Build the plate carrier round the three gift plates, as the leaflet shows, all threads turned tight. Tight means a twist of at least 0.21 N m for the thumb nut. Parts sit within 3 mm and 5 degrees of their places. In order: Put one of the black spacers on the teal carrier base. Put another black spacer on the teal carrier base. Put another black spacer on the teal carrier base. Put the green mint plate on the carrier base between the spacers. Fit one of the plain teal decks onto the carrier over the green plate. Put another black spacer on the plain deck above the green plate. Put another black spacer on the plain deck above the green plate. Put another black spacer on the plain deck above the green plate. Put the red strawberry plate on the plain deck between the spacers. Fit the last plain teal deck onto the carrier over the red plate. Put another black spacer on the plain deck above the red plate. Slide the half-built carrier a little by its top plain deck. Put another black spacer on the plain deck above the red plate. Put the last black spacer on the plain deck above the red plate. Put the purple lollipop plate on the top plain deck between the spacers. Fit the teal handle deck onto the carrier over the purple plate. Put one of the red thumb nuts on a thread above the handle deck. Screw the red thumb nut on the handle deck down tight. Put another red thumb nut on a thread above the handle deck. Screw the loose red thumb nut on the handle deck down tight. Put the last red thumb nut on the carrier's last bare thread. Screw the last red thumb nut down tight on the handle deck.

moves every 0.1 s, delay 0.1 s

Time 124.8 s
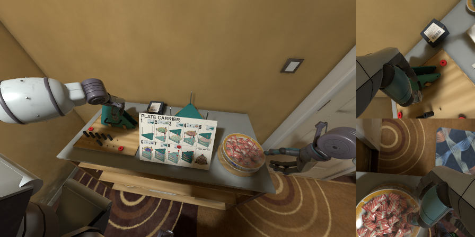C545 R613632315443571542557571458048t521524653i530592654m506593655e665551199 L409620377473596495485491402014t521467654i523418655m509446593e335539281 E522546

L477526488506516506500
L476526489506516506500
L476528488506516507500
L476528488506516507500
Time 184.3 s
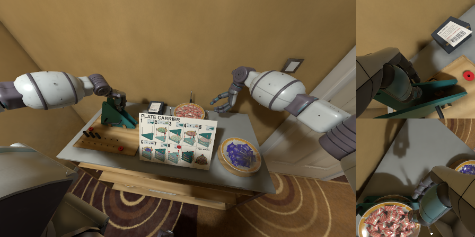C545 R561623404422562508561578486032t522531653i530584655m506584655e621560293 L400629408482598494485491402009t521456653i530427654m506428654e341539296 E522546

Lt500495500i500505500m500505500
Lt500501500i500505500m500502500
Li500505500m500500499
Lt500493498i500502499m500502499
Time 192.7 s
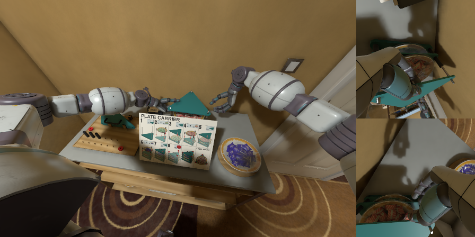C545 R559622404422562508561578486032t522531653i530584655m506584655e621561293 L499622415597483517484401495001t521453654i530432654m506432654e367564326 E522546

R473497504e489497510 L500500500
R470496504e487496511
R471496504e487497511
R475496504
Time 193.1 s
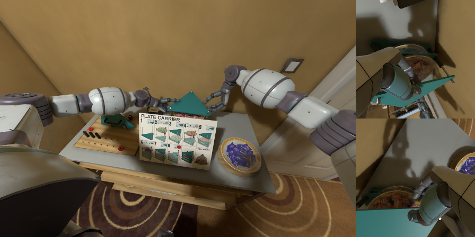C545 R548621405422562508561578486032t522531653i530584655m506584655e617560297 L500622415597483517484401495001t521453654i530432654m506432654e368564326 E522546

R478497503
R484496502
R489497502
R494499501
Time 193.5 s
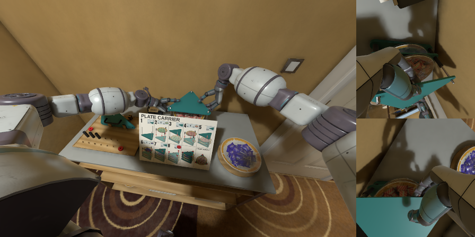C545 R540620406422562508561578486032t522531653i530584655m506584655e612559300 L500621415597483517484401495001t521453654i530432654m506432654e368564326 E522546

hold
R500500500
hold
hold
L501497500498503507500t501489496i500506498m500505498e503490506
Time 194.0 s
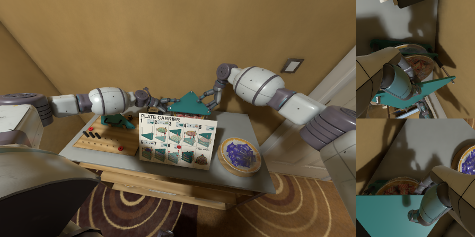C545 R539620407422562508561578486032t522531653i530584655m506584655e611559301 L500621415597483517484401495001t521453654i530432654m506432654e368564326 E522546

L501495500495506514500t500499500i500501500m500501500
L502493501495507516500t500501500i500499500m500499500
L502494501495507516500
L502495501496507517500t500500499i500499500m500499500
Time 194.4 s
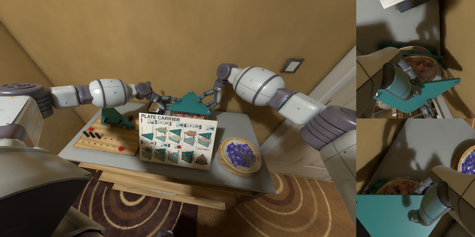C545 R539620407422562508561578486032t522531653i530584655m506584655e611559301 L500620414599502510502400502004t521455654i530431654m506431654e370557330 E522546

L502494501497507517500t500501500i500499500m500499500
L502495500498507517500t500505500i500495500m500495500
Ri500501500 L502495500499507517500t500509500i500490500m500491500
L503495500500508516500t500510499i500488500m500487499
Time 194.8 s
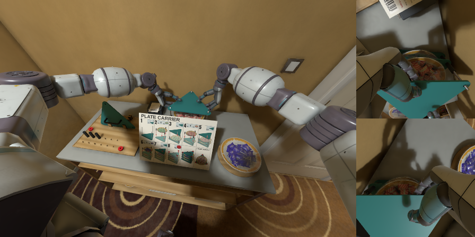C545 R539620407422562508561578486033t522531653i530584655m506584655e611559301 L500619414597526500526403504010t521458654i530427654m506427655e375549336 E522546

L503496501500508516500t500509499i500489500m500489499
L504496501500507516500i500494500m500495500
Ri500499500 L504496501501507517500
L504496501501508517500
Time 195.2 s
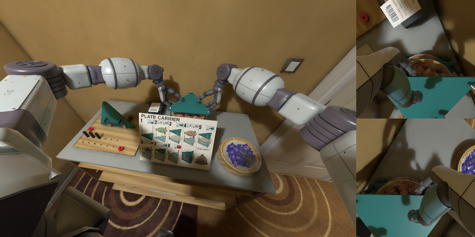C545 R539620407422562508561578486033t522531653i530585655m506584655e611559301 L502619414588547490547412500033t521468653i530415654m506415654e383544342 E522546

L503498501501507515500
R500505500 L502503500501504509500
R500511500 L500510500501502504500
R499517499 L499517500
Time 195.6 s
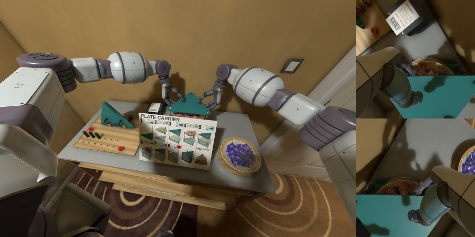C545 R539621407422562508561578486033t522531653i530585655m506584655e610560301 L502620414577562484561421494033t521468653i530415654m506415654e391540347 E522546

R499518500i500499499 L499519500m501501500
R500517500 L500517500
R501513500 L500513500m500501500
R504506499 L496506500
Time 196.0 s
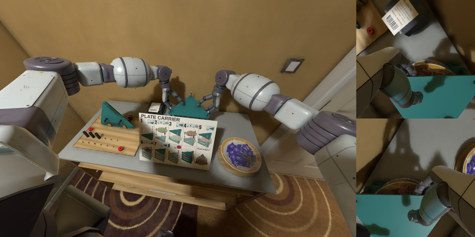C546 R539629406422562508561578486033t522531653i530584654m506584655e610564300 L502627414577562484562422494033t521468653i530415654m506416655e393543348 E522546

R507502498 L492503500
R510502498 L489501501i500501500
R511504498e505498497 L488503501
R513505498i500500501 L487504502
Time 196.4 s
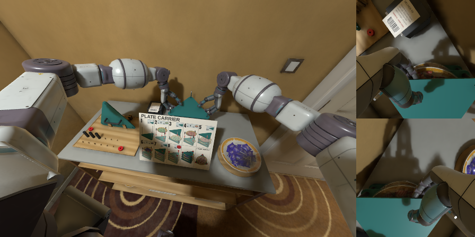C545 R542630406422562508561578486033t522531653i530584654m506584655e611565299 L499629414577562484562422494033t521468653i530415654m506416655e391544347 E522546

R515502498 L486503503
R517500497 L484500503
R518493497m499500499 L482493503e490494495
R516478497 L484477502e488488494
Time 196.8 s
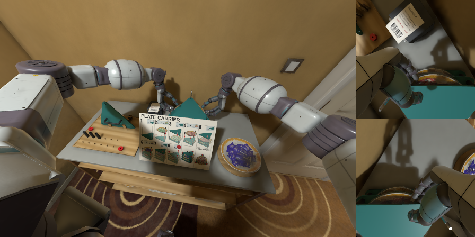C546 R549631405422562509561578486033t522531653i530584655m506584655e614565297 L492630415577562484562422494032t521468653i530416654m506416655e388544345 E522546

R513464497 L486463502e488485493
R514457498 L486458502e488484493
R515460498 L485461502
R512474497 L487474502
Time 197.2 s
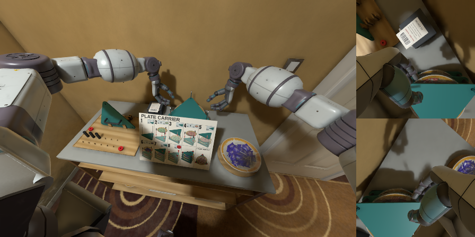C545 R555615405422562509561578486033t522531653i530584655m505584654e619558295 L485614417577562485562422493032t521468653i530416654m506416655e382538342 E522546

R508482500 L492482503
R504491501 L497492502
hold
R500500500
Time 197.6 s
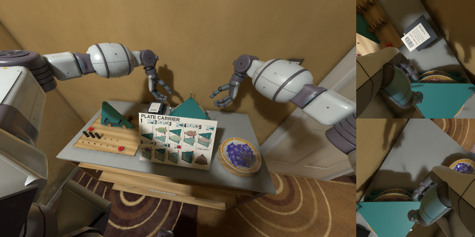C545 R558609404422562509561578486033t522531653i530584655m505584654e622554294 L482608417577562484562422494032t521468653i530416654m506416655e380536340 E522546

L500499500
hold
R500500500
L500500500t501501501i500498501
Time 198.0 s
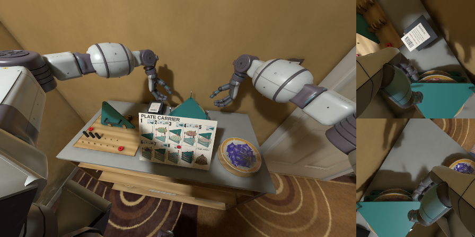C545 R558609404422562508561578486033t522531653i530584655m505584654e622554294 L482607417577562484562422494032t521468653i530416654m506416655e380536340 E522546

Lt500511503i498487503m500510493
Lt500526502i496475502m501523473
Lt501534500i494464498m502525455
Lt501533497i494469496m502515454
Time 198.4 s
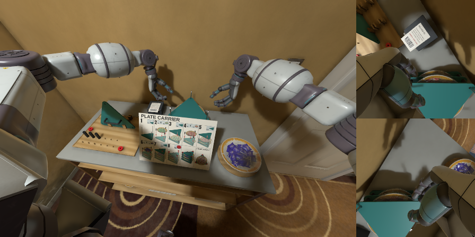C545 R558609404422562508561578486033t522531653i530584655m505584654e622554294 L482607417577562484562422494050t521486656i527396657m506435635e380536340 E522546

Lt501522496i496481496m501506468
Lt500511497m501502487
Lm501502494
hold
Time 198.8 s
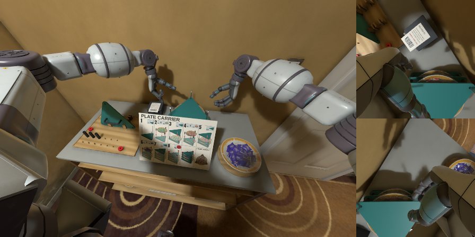C545 R558609404422562508561578486033t522531653i530584655m505584654e622554294 L482607417577562484562422494085t522513652i522371653m508445596e380536340 E522546

Lm500500498
hold
R501501498t500498500i500502500m501502501 L498500499t500491502i500509502
R504503493500502499500t500495500i500506500m501506501e507498494 L494499496501503501500t500488502i500512502
R509506484500504499500t500493500i500508500m500508501e516499486 L487498492503507503500t500486501i500514501
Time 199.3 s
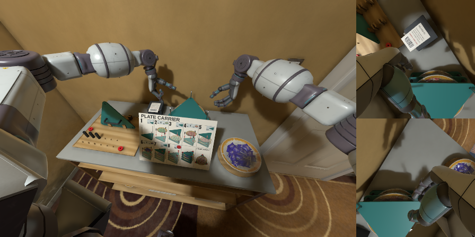C545 R558609403422562508561578486033t522531654i530584655m505585654e622554293 L482607417577562484562422494083t522512652i522373653m509446593e379536340 E522546

R516508472500506499500m500506500 L479495486505511505500t499488500i499511500
R522514461500508498500 L473494481505514506500t499489500i499510500
R524515456500509498500 L471494479506516507500t500490500i500510500
R525515454499510498500 L471494480506516507500t500489500i500511500
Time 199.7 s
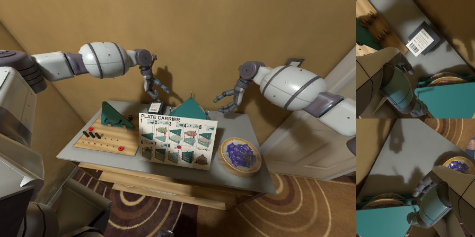C546 R565614393425564516561577481048t521524653i530592655m506592655e633556283 L473606411570568477565427479057t521495653i521390655m509446593e373534335 E522546

R525517454499510498500e532504456 L471495480505516507500t500489500i500511500
R525517455500510498500e530502455 L470495481505517507500t500490500i500511500
R525516454499509499500e527503454 L470495481506516507500t500491500i501511500
R525517453499509499500e524503454 L471497479506516507500t500491500i501511500
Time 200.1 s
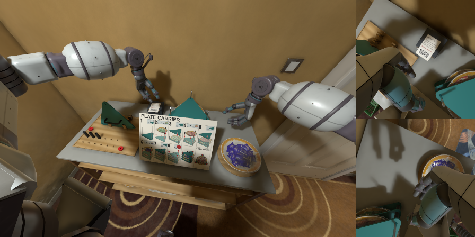C545 R576620373431566528560575471048t521524653i530592655m506593655e647558264 L459604402555577468564437457037t521482653i521404655m509446593e364533327 E522546

R525516454499509498500 L471497480506516507500t500491500i501507500
R525517454499509498500 L471498481506516507500t500490500i500505500
R525517455500509498500 L471500482505516508500t500500499i500503500
R525517455500508498500 L471502483505516508500t501495498i501510498m500500498
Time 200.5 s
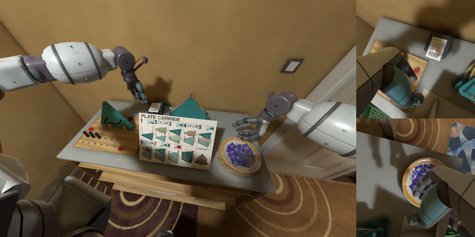C545 R587628354437568537557573463048t521524653i530592655m506593655e657559243 L446603393538586465557449436021t521471653i523414655m509446593e355534317 E522546

R525516455499507498500e513495453 L471503484506516507500t500499500i500502500m500500499
R525517454499507499500e511493453 L471504484506516507500t500498501m500500501
R525516454500507499500 L471506484505516507500t500499501m500500501
R524517455499506499500 L471508485505516507500t500497499i500504499
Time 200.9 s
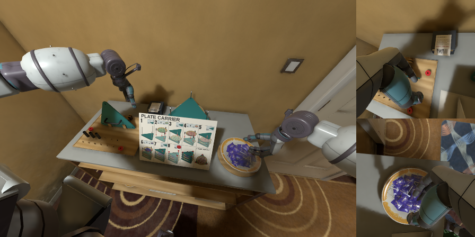C545 R599635334444570544554572456048t521524653i530592655m506593655e663558222 L432605386519592466545461419016t521469653i523418655m509446592e347535306 E522546

R523515459499505499500 L472508487506516506500t500498500i500499500
R519513466500503499500 L472510488506516506500i500499500
R513509476500502499500 L471512488506516507500
R508506486 L471513489506516507500
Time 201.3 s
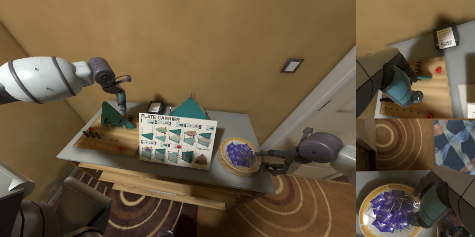C545 R609642316448571548552571452048t521524653i530592655m506593655e665556203 L419609380502596472527472408014t522467653i523418655m509446593e340537293 E522546

L471515490506516507500e486506466
L471516491506516507500e488507466
L471517491506515506500
L471518492506515506500
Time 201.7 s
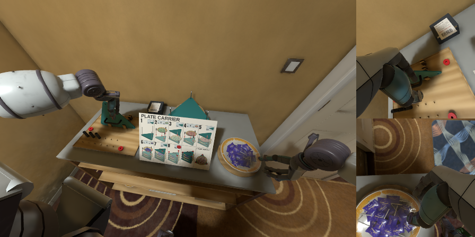C545 R611643313449571549552570451048t521524653i530592655m506593655e665555199 L406615376485597482506483402015t522467653i523418655m509446593e334540278 E522546

L471522491506516507500
L471522493506516506500
L470523495506516506500
R500500500 L470524495506516506500
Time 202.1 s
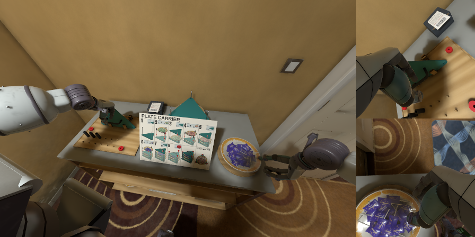C545 R611644313449571549552570451048t521524653i530592655m506593655e665555199 L393624374473596496483491402015t522467653i523418655m509446593e331540265 E522546

L470524495507516506500e496499471
L469524495507516506500e498502474
L469525494506516507500
L470524495506516506500
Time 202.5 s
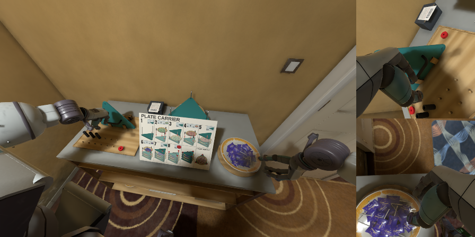C545 R611643313449571548552570451048t521524653i530592655m506593655e665555199 L379634372464593513460497408015t522467653i523418655m509446593e329539253 E522546

L470525495506515506500
L473522496506514505500
L481515497504510504500
L488509498502506502500
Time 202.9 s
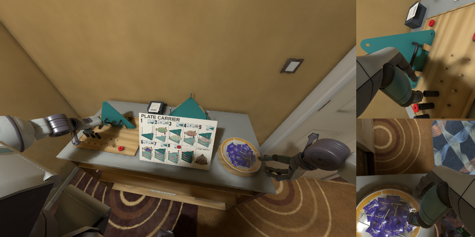C545 R611643313449571549552570451048t521524653i530592655m506593655e665555199 L366644371460587529440500420015t522467653i523418655m509446593e328538246 E522546

L495504500501503501500
L499502500
hold
hold
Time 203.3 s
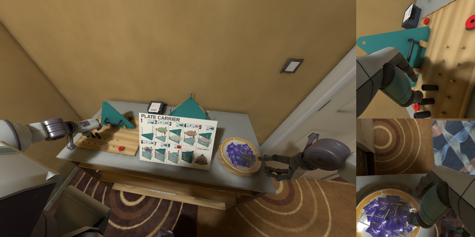C545 R611643313449571549552570451048t521524653i530592655m506593655e665555199 L363647371460585534436500423015t522467653i523418655m509446593e328538245 E522546

L499505500
L499511501501500500500
L499517501
L500520501
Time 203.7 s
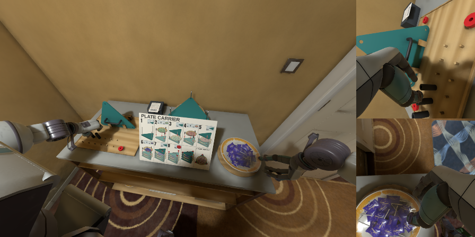C545 R611643313449571549552570451048t521524653i530592655m506593655e665555199 L363649371460585534436500423015t522467653i523418655m509446593e328539246 E522546

L500519500
L500514500
L500507500
hold
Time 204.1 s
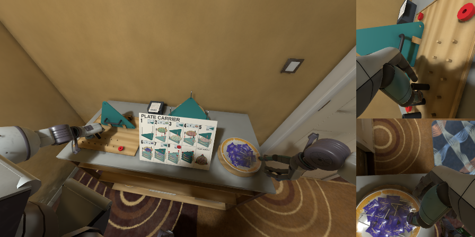C545 R611643313449571548552570451048t521524653i530592655m506593655e665555199 L363657371460585534436501423015t522467653i523418655m509446593e329545247 E522546

hold
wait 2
Lt500497500i500503500
Lt500495500i501504500
Lt500495500i501504500
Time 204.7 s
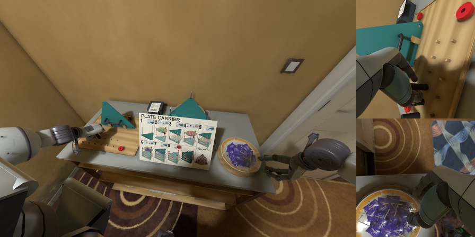C545 R611643313449571549552570451048t521524653i530592655m506593655e665555199 L363657371460585534436501423012t522465653i523419655m509446593e329545248 E522546

Lt500495500i501504500
Lt500496500i500504500
Lt500496500i500504500
Lt500496500i500504500
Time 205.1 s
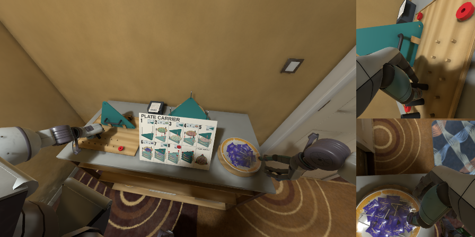C545 R611643313449571549552570451048t521524653i530592655m506593655e665555199 L363657371460585534436501423005t522460653i524424655m509446593e329545248 E522546

Lt500498499i500502499
Lt500495498i500505498m500500497
Lt501491497i501508497m500501496
L500496500m500501496
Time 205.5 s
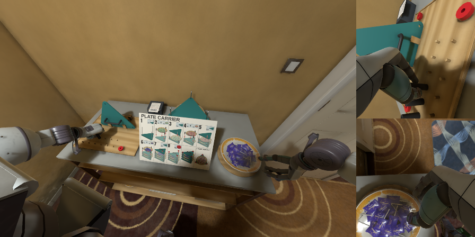C545 R611643313449571549552570451048t521524653i530592655m506593655e665555199 L363657371460585534436501423003t521459653i524425654m509445591e329545248 E522546

L500490500m500500496
L503481501m500500496e499490496
L509470502m500500496e499485496
L520465504m500500496e499484499
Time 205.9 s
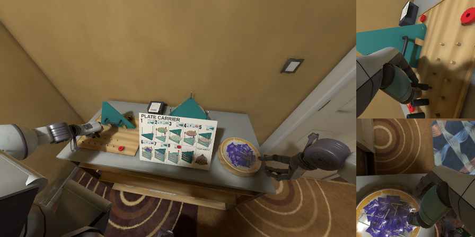C545 R611643313449571549552570451048t521524653i530592655m506593655e665555199 L364651372460585534436501423002t521458653i524426654m509446586e329543247 E522546

L534470508499501500500e500492509
L544476511500502501500m500500496e501499517
L547478513500502501500e502503522
L547479512500502500500
